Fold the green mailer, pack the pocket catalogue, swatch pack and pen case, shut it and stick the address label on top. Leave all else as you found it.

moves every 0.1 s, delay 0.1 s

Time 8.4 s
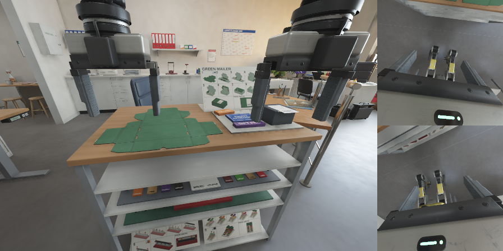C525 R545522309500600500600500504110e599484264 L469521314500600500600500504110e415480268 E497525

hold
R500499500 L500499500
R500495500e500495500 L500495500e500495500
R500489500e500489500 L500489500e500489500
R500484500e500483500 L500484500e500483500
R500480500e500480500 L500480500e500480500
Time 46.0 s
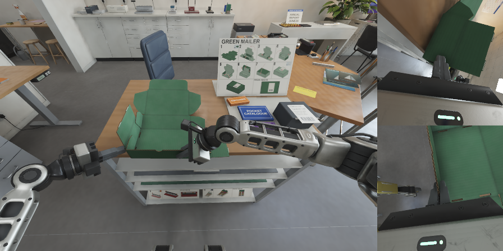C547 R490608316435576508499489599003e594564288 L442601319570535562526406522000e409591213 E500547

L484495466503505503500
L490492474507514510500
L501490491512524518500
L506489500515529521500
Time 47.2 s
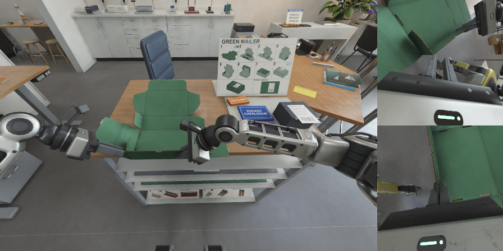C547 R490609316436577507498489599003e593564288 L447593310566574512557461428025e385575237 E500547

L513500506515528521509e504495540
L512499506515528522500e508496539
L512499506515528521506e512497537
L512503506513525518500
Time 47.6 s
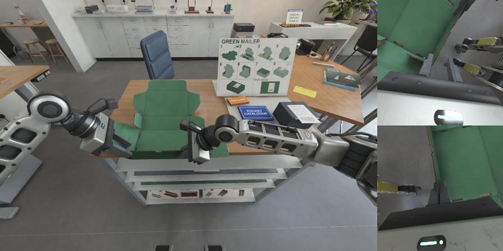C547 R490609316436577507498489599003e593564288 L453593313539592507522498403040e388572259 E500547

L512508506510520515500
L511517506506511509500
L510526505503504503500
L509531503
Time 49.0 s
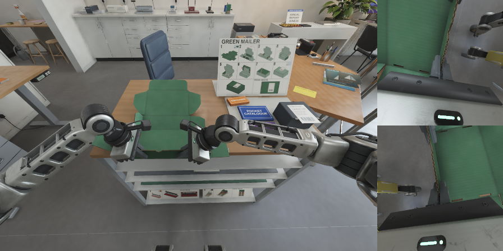C547 R490608316436576507499489599003e593564288 L460608316527596511501511401003e395577263 E500547

hold
hold
R509489500
R525470498e524479494
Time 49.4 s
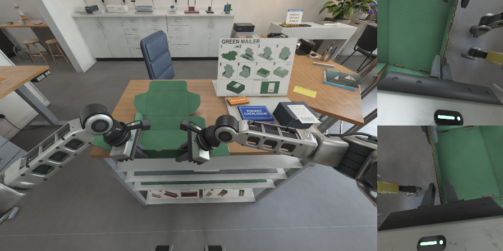C547 R490608316435576506498490599026e594563288 L460608316528595511502511401003e395577263 E500547

R533463496496505501497e531475489
R530471494488512502500
R523483492479520504494
R517493491472528506500
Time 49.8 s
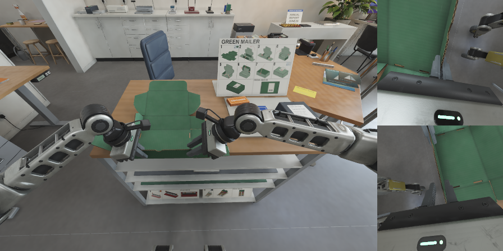C547 R501596314435576506507498600023e604556284 L460608316528595511502511401003e394577263 E500547

R514500491468532507495
R513502492467533507500
R512504493467532506497
R510505495466532507500
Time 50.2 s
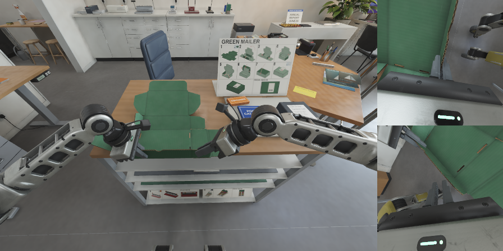C547 R509595310429571503551547572007e612556274 L460608316528595511502511401003e394577263 E500547

R508507498465531507500e509500487
R508509500465531507500e507500489
R507510501465531507493e506501489
R507510501465531507500
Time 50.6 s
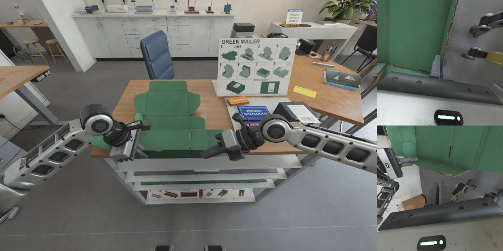C547 R512598309424564503564576509000e616556269 L460608316528595511502511401003e394577263 E500547

R506510504467529507500
R505511508471525506500
R501509517480517504500
R496506527491508501500
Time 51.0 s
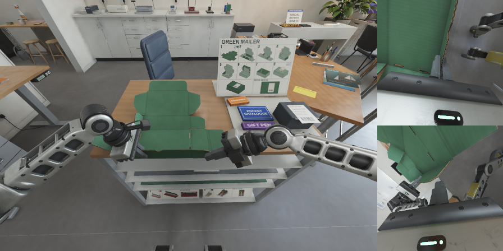C547 R515602311420559506551573455000e616558266 L460608316528595511502511401003e394577263 E500547

R489503533
R483501533501500500500
R478501526498497501500
R475501517492493502500
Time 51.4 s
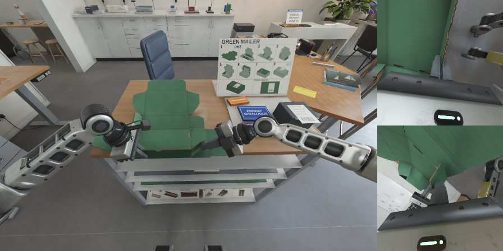C547 R509604325419558506547570446000e606563277 L460608316527596511503511401003e395577263 E500547

R473501508487489502500
R472501501486487503500
R472501491489489503500e470506520
R472502482e484504509
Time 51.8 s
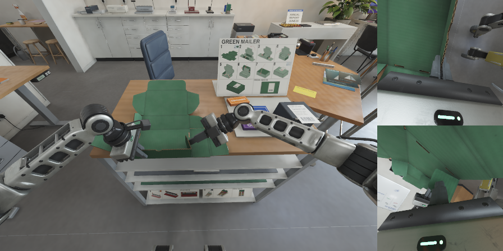C547 R498604328418554481553561442000e592567287 L460608316528595511502511401003e395577263 E500547

R479502482499499500500e494503502
R489501490
R505498501493507500500
R521495509481520500500
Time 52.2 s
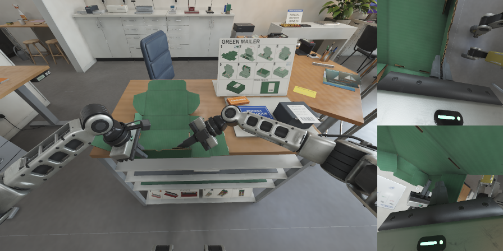C547 R491605322418553478554559440000e591567287 L460608316528595511502511401003e395577263 E500547

R531492514473529500510
R534491516471531500507
R534490518470531500522
R534489520467530500500e523482489
